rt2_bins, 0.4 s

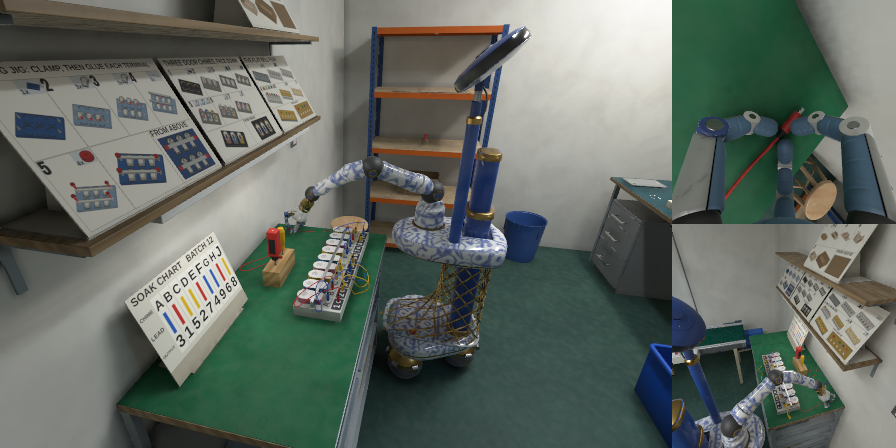R 745 128 6, 51 -5 -86, 33 -91 25, 18, tips 0 -17 132, 15 8 133, -15 10 132. Base. Camera 79 1663 837, 24 -87 -43, -96 -27 0

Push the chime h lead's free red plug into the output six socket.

0 128 128 127 128 128 128 242 128 131 128 128 128 128 132 126 128 128 128 128
